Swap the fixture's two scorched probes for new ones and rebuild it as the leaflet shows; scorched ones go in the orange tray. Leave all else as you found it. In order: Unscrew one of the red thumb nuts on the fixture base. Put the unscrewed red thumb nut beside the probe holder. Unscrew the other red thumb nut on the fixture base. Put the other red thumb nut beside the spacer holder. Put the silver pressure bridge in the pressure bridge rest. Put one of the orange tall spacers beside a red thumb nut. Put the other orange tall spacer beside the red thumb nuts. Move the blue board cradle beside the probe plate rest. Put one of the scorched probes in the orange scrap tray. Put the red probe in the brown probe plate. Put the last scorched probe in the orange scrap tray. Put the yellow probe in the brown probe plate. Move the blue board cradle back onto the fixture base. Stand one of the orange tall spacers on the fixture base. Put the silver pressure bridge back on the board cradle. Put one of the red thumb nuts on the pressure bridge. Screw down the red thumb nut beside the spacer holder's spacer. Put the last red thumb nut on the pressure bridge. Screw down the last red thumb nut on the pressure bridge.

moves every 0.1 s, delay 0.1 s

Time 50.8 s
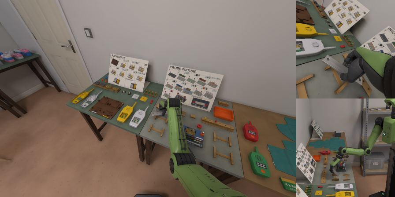C543 R526660379500600499484501599025t515528624i523567625m507567625r490542556e535623284

R501519499
R501510499t500506499r500501500
R500505499t500502500i500499500m500499500
R500502500t500499500i500501500m500501500r500499500
R500501500500500500500t500498500i500502500m500502500r500499500
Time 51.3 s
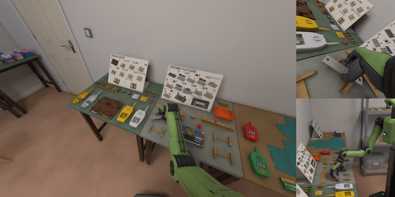C543 R526666379500600500485500599027t515526624i523568625m507568625r490542556e535624283

Rt500497500i500504500m500504500
Rt500496500i500505500m500505500
Rt500495500r500499504
Rt500495500i500503500m500503500r500499505
Rr500498506
R500497500r500499506
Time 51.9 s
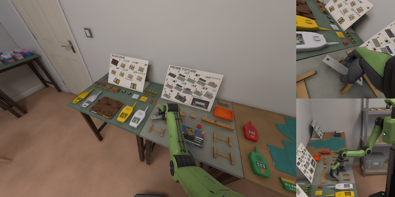C543 R526666379500600500485500599038t515521624i523574625m507574625r490541560e535624283

R500491500
R501482499
R503473496r500500501
R508469489500502500500
R517470478500505500500
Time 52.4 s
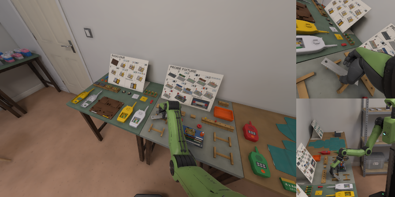C543 R527657378500600500485500599040t515519624i523574625m507574625r490540565e536625282

R525474469500507500500t500502500
R529476464500509500500t500507499i500498500m500497500r500501499
R532481462499511500500t500502500i500499500m500499500r500500501
R534487462499513500500t500506499i500497500m500497499r500500499
R532494466499514500500t500500501i500499500m500499500r500500501
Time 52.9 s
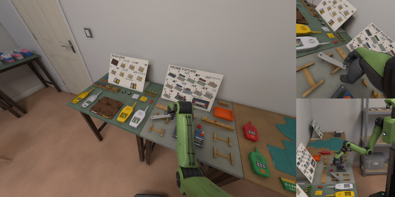C543 R542644360500600501501499600035t515523624i523573625m507573625r490540566e545632270

R527502472499512500500t500498500
R520512481499508500500
R511523490499504500500t500498500
R504525496
R501519499
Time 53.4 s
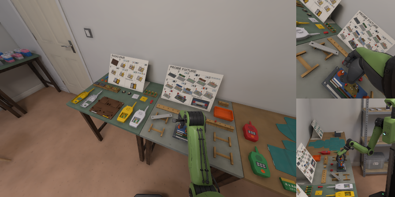C543 R552650349500600500517500599035t515522624i523572625m507572625r490540566e552635260

R501511500t500507500i500493500m500493500
R500506500t500512500i500489500m500489500
Rt500511500i500489500m500489500
Rt500504499i500499499m500499499
R500500500t501506498i499498499m499498499r500500498
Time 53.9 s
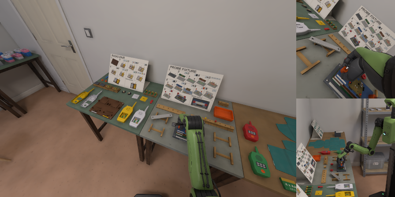C543 R552654349500600500517500599015t515532624i524562626m507562626r490540566e552636258

Rt501510496i499496498m499496497r500500497
Rt501511497
Ri499494498m500495498r500500497
Rr500500497
Rm500495499
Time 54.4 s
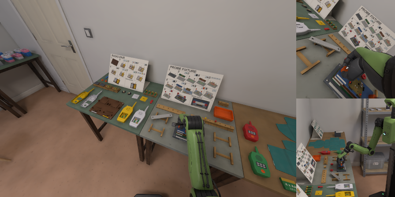C543 R552654349500600500517500599012t515535623i523562624m506562624r490540562e552636258

Rr500500497
R500497500t500509497
R500492500
R500484500r500501498
R500476500500501500500
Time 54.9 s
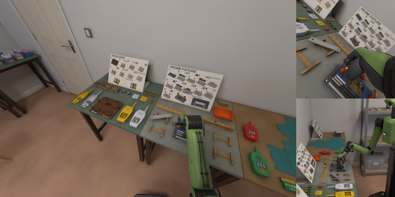C543 R552652349500600500517500599012t515535623i523562624m506561625r490540559e552635260

R501473501
R502477502500501500500m500495498r500501499
R507484507500503500500
R515494515500506500500
R523502524500508500500t499509497r500501499
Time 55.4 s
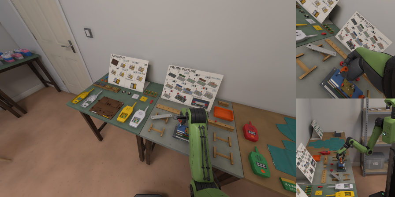C543 R555641351500600500521500598012t515535623i523562624m506561625r490542557e555632267

R529508531500509500500
R530517531500509500500
R526529526500507500500
R521539519
R516544514501502500500
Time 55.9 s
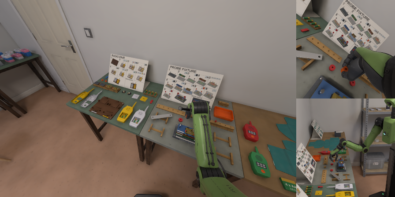C543 R568651366500600499535501594012t515535623i523562624m506561625r490543556e561628274

R511542509
R506534505501499500500
R503524501
R501515500
R500508500t500505499i500497500m500497499
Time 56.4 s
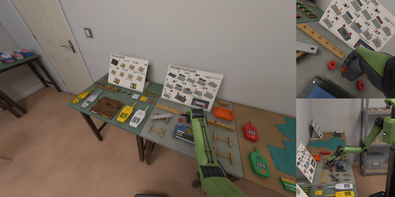C543 R573669370500600500535500594012t515535623i523562624m506561625r490543556e561628273

R500503500t500501500i500499500m500499500
Rt500499500i500501500m500501500
Rt500498500i500503500m500503500
R500500500t500497500i500504500m500504500
Rt500493500i500507500m500507500r500499502
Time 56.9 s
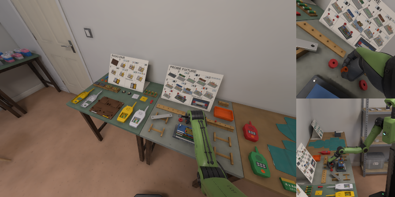C543 R573670370500600500535500594016t514533624i523564625m506564625r490543556e561628273

Rt500492500r500499505
Ri500503500r500497506
R500498500t501496501r500498506
R500492500i500500501r500499505
R500484499r500500504
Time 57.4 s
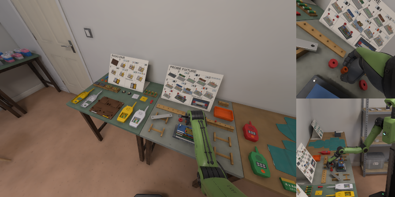C543 R572669370500600500535500594031t515524624i523570625m506570625r490540563e561628273

R500470498500501500500
R500458495500503500500
R500453489500504500500
R502457480499506500500t500498500i500502500m501502501
R508469468499509500500
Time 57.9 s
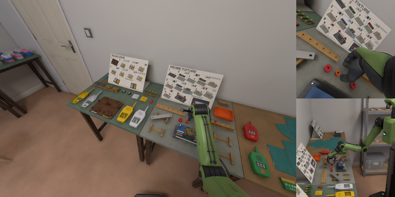C543 R573650366500600501540499592032t515523625i523570626m506570625r490540566e564627273

R513482459500511500500
R517492452500514500500m500501500
R518498450499515500500
R515504457499514500500
R512510467499510500500
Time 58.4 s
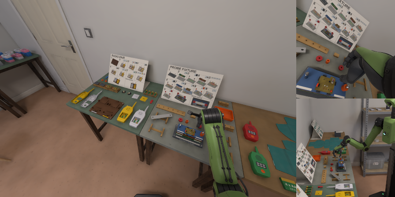C543 R580643343500600501560499580036t515522625i523572626m506572626r490540566e576630256

R507520480
R503526491499500500500
R501523497499498500500
R500515500500498500500t500506500i500494500m500494500
R500508500t500513500i500487500m500487500
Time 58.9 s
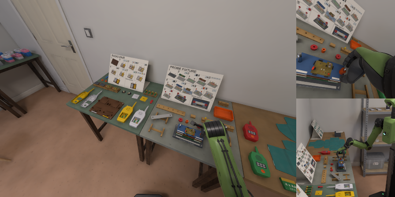C543 R583653335500600500563500578035t515522625i523572626m506572626r490540566e578631247

R500503500t500506499i500497499m500497499
Rt500502499i500496499m500497499
Rt500501499i500498499m500498499
Rt500507499i500493499m500494499r500500499
Rt500501500i500498500m500497500r500500501
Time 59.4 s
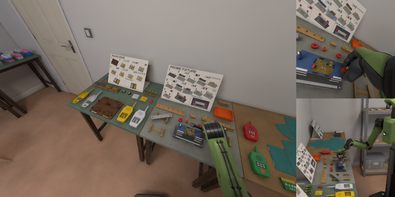C543 R583654335500600500563500578017t515530624i524562625m506563625r490540566e578631247

Rt500502501i500502501m500501501r500500501
Rt500502500i499500500m500499500r500501500
Rt501508498i499496499m500496498r500500497
Rt501509496i499494498m499494497
R500499500t501509497r500500497
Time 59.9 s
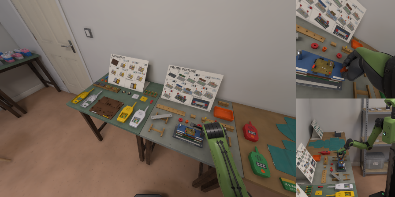C543 R583654335500600500563500578013t515534624i523561625m506562625r490540564e578631247

R500493500t501510497i499494498m500493498r500500497
R499486500500502500500m500494499r500500497
R499478500500503500500m500495499r500500497
R500473501500504500500t500510497i499493498r500500497
R500475502500503500500
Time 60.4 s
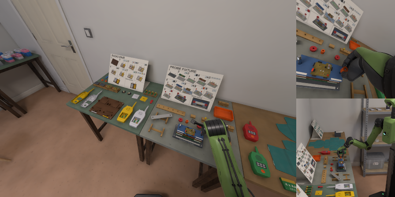C543 R583646336500600500566500575012t515534623i523561625m506560625r490540560e579630251

R500481507t500511497m500494498r500501497
R499491519500498500500t501511497
R499500530499494500500
R499507540499491500500t501512496r500501499
R498513545500490500500
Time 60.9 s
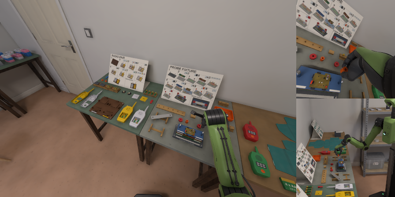C543 R583642348500600499561501579012t515534624i523560625m506560625r490542557e575628263

R498525540501491500500
R499536532501492500500
R499543524501493500500
R499544517501494500500
R500537510501495500500
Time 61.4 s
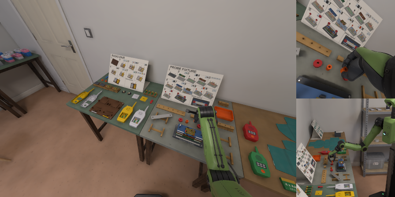C543 R582661364500600499549501587011t515534624i523560625m506560625r490542556e568627271

R500528504501497499500
R500518500501498500500
R500510499t501508498i499496499m500496498r500501500
R500504500t500502500i500499500m500499500r500501500
R500502500t500499500i500501500m500501500r500499500
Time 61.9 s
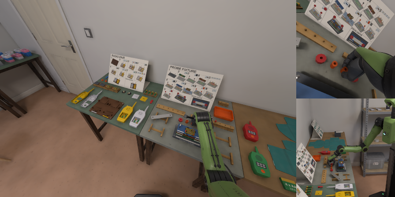C543 R582670366500600500546500589012t515533624i523561625m506560625r490543556e567628270

Rt500498500i500502500m500502500r500499500
Rt500497500i500504500m500504500
Rt500496500i500505500m500506500
Rt500493500i500507500m500508500r500499505
Rr500498506
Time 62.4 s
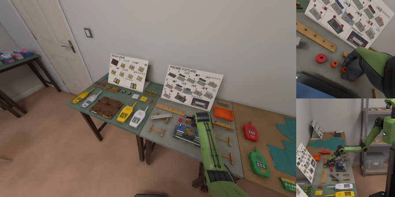C543 R582670365500600500546500589024t514528624i524567625m506567625r490542557e567628270

Rt501495500r500498506
R500499500r500500505
R500494500r500500504
R500486500500501500500t500496500i500503500m500503500
R499473499500502500500t500488500i500512500m500511500
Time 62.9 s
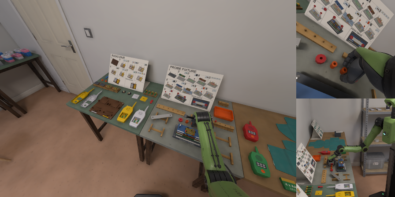C543 R582667365500600500546500589033t515523624i523570625m506571625r490540565e567628270

R498461497500503500500t500481500i500520500m500519500
R495455492t500483500i500517500m500517500
R491455486500502500500
R485466477499499500500
R480479468499496499500
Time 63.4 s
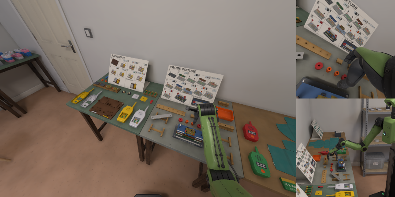C543 R578646359500600501549499587073t515503624i524591625m506591626r490540566e569627270

R476493463499494499500
R476504463499493500500
R482517473499494500500
R489526484499496501500
R494527493
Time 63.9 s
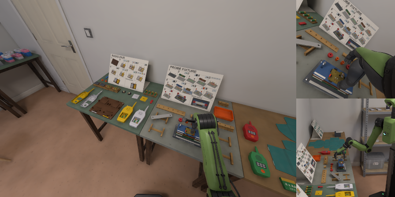C543 R569649344501600500540500592074t515503624i524591625m506591626r490540566e566634255

R498523498500500502500
R499517500
R499512500t500505500i500497500m500497500
R499507500t500514500i500488500m500488500
R500503500t500514500i500488500
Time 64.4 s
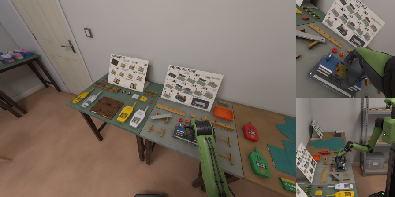C543 R568658343499600500540500592065t515508624i524587625m506587626r490540566e565635251

R500501500t500510500i500489500m500489500
Rt500503500i500501500m500501499
Rt501509500i500499500m500499499r500501498
Rt501516498i499496499m500496498r500500497
Ri499494500
Rt501516498i499491499m500491499r500500497
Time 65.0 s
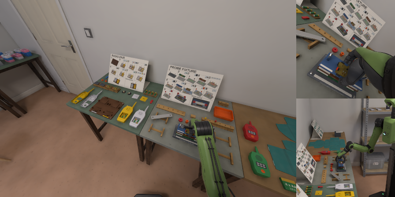C543 R568658343499600500540500592054t515514624i524582625m506582625r490540563e565635251

Rr500500497
hold
Rt501516498r500500497
hold
R500498500
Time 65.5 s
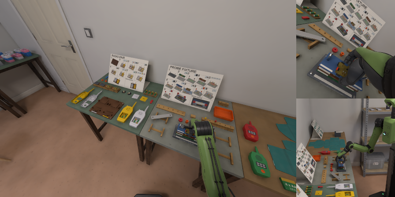C543 R568658343499600500540500592053t515513624i523581625m506581625r490540559e565635251

R500496500r500501498
R500493500
R500487500
R500481500500500499500r500501499
R500476500
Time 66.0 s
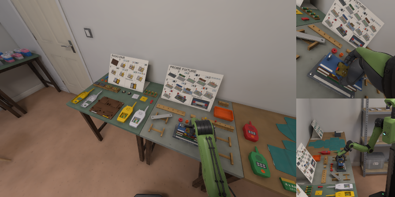C543 R568654343500600500540500592053t515513624i523581625m506581625r490541557e565634253

R499475501499500499500
R499479500499500499500
R500484500
R500491500
R500497500
